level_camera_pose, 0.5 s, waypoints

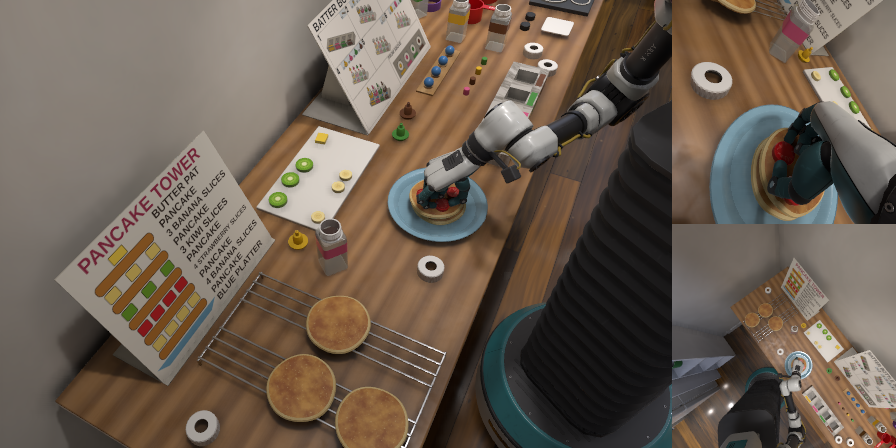R 185 862 741, 0 100 0, -99 0 -14, 14, tips 17 26 107, 17 65 108, 6 43 72, -9 41 64, -22 39 58. Base. Camera 1760, -3 77 63, 100 4 0
R546715435500600500401500486014t500500500i500500500m500500500r500500500l500500500 B500500500

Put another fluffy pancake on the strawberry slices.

R546715436500600500401500486023t499495500i499509500m500500501r500499501l501500501
